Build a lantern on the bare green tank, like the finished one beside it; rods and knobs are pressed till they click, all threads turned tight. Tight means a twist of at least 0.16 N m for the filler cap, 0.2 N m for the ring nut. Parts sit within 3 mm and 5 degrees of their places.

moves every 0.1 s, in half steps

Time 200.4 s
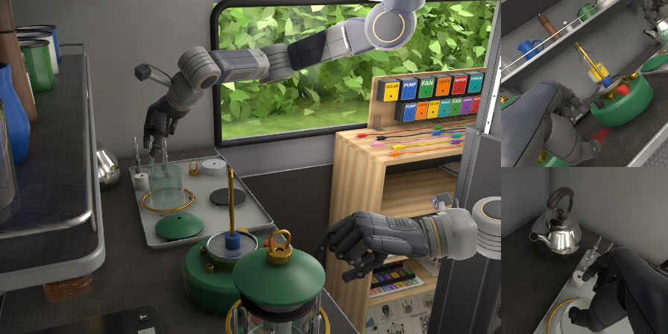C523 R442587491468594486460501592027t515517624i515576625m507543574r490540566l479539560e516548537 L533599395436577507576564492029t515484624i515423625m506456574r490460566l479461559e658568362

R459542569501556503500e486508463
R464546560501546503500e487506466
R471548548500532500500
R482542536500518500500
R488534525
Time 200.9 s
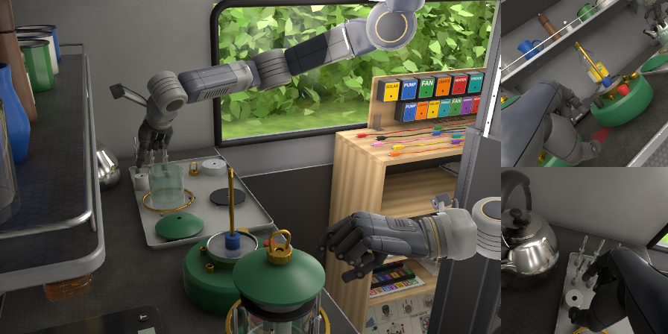C523 R433600505465594497492500600027t515517624i515576625m507543574r490540566l479539560e514550529 L533599395436577507576564492029t515484624i515423625m506456574r490460566l479461559e658568362

R494516513
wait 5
R503498499
hold
hold
hold
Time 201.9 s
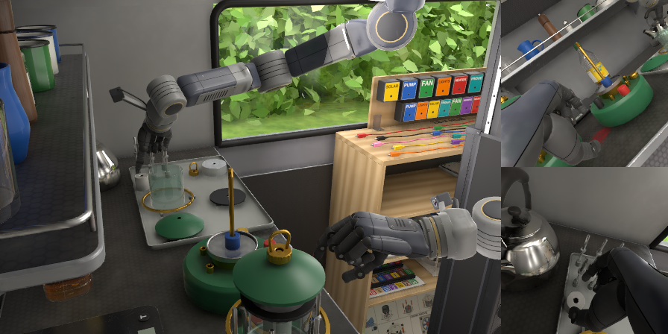C523 R432601506465593497491500600027t515517624i515576625m507543574r490540566l479539560e515551529 L533599395436577507576564492029t515484624i515423625m506456574r490460566l479461559e658568362

R504522500
R505544498
R505546498
R503536499
R502522501
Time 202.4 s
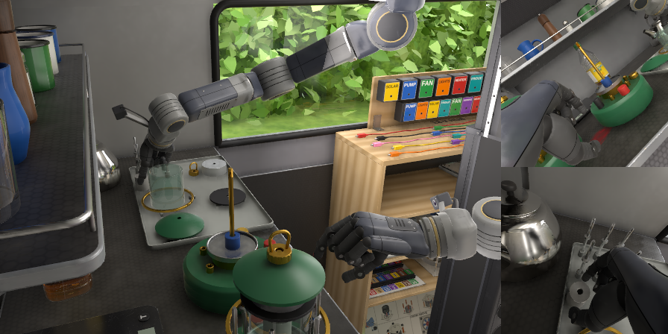C523 R433611506465594497491500600027t515517624i515576625m507543574r490540566l479539560e516555527 L533599395436577507576564492029t515484624i515423625m506456574r490460566l479461559e658568362

R502510501
hold
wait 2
Rt500505500i500495500
hold
Rt500505500i500495500
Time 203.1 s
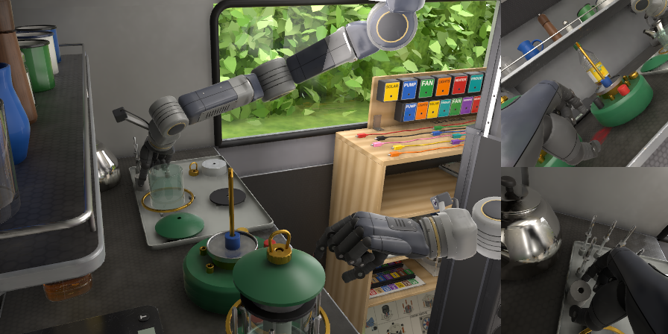C523 R433612506465593497491500600024t515519624i515573626m507543574r490540566l479539560e516556526 L533599395436577507576564492029t515484624i515423625m506456574r490460566l479461559e658568362

Rt500504500i500495500
Rt500504500i500495500
Rt500504500i500494500
Rt500500499i500498500
R502500501t500505499i500494498r500500499l500500499
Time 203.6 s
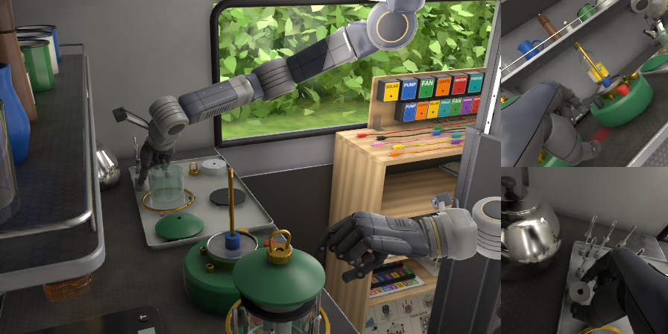C523 R433612506465593497491500600016t515524625i515568626m507543574r490540566l479539560e516556526 L533599395436577507576564492029t515484624i515423625m506456574r490460566l479461559e658568362

Rt501511498i502489497m500500497r500500497l500500497
Rt501515497i502486496
Rm500500497r500500497l501500497
Rt501515496m500500497r500500497
Ri502486496m500500497l501501498
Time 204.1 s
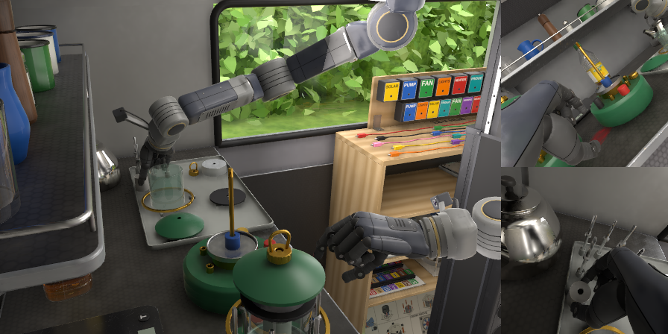C523 R433612506465593497491500600015t515525624i515566625m507543570r490540562l479540556e516556526 L533599395436577507576564492029t515484624i515423625m506456574r490460566l479461559e658568362

Rt501514497m500500497r500500497l500500498
hold
R503480499m500500497r500501497l500500498e496488505
R506448496500498500500e492478512
R509418491500488500500m500500497l500501498e496472527
R515398481500470500500m500501498r499501498e502470543
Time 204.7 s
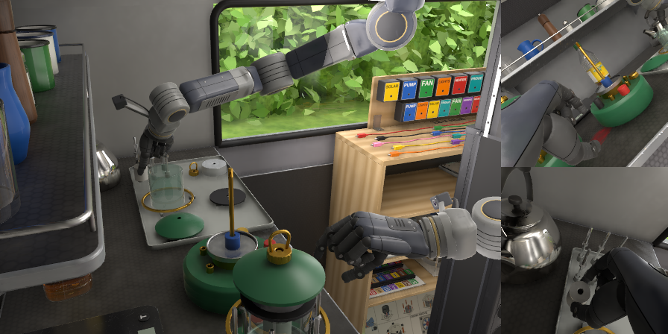C523 R433604505465593496489500599015t515525624i516566625m507543565r490541558l479540553e515552530 L533599395436577507576564492029t515484624i515423625m506456574r490460566l479461559e658568363

R523390469500458500500e506466549
R532392455500450500500e506464545
R537402442500446500500m500501499r500502499l500501499e504466535
R542412431500446500500e502470525
R548422423500448500500e498472514
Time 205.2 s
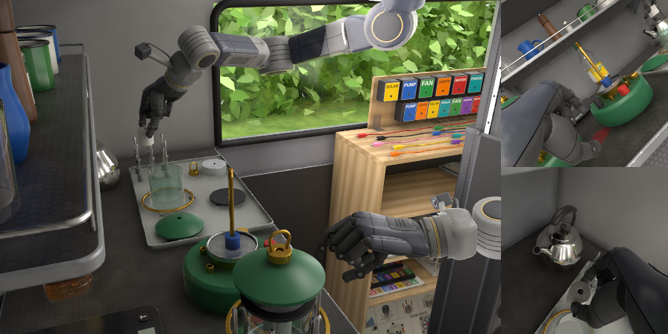C523 R443574490470593480443500582015t515525624i516566625m507545563r490543556l478542551e517543541 L533599395436577507576564492029t515484624i515423625m506456574r490460566l479461559e658568362

R551430418500448500500e495472506
R553440412498446499500e493480497
R557448409498446499500e490484489
R559456406500446500500e486482483
R558460403500446500500e483484475
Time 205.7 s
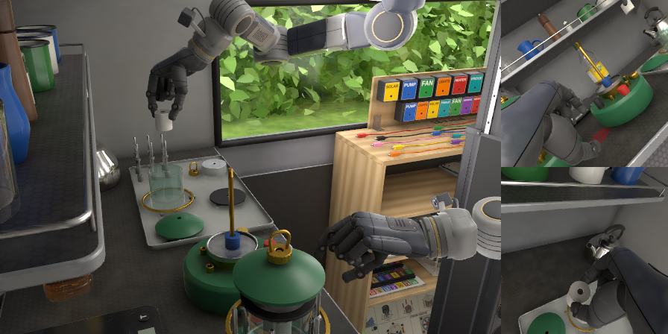C523 R458558465484594468410499543015t515525624i516566625m507545563r490543556l478542551e514536540 L533599395436577507576564492029t515484624i515423625m506456574r490460566l479461559e658568362

R559466400498446499500e482486472
R562474399498446499500e481488465
R561480400500448500500e481492460
R562484399500448500500e480496451
R561490400498448499500e482498448
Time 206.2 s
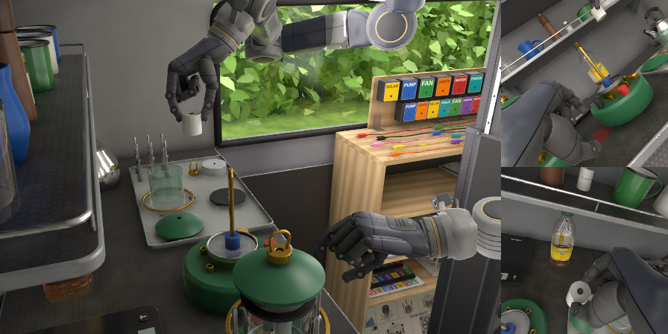C523 R476551437502594465400500493015t515525624i516566625m507545563r490543556l478542551e509533529 L533599395436577507576564492029t515484624i515423625m506456574r490460566l479461559e658568362

R559496404498450499500e485500447
R553502414500456500500e488504450
R545508426500464500500e490504454
R535514443498476499500
R524518463498488499500
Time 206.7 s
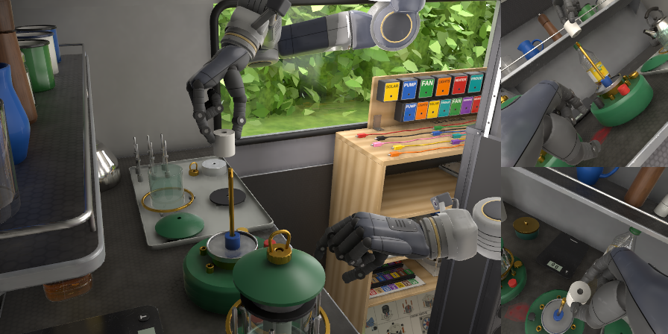C523 R490553414516594469410500457015t515525624i516566625m507545563r490543556l478542551e506534516 L533600394436577507576564492029t515484624i515423625m506456574r490460566l479461559e658568362

R516518479
R507508494500498500500
hold
R501498503
hold
